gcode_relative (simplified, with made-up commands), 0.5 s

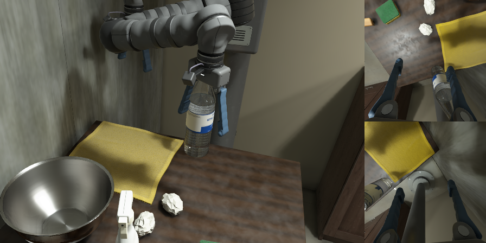R 355 217 988, 0 0 -100, 78 -63 0, 124. L 107 543 987, 0 -1 -100, 78 -62 1, 124. Camera 135 1292 1464, 3 -84 -55, -99 -8 7

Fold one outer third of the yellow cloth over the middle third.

T2 G91 G1 X10.5 Y-20.3 Z-13.7 A-7.9 B1.1 C2.9 S124.0
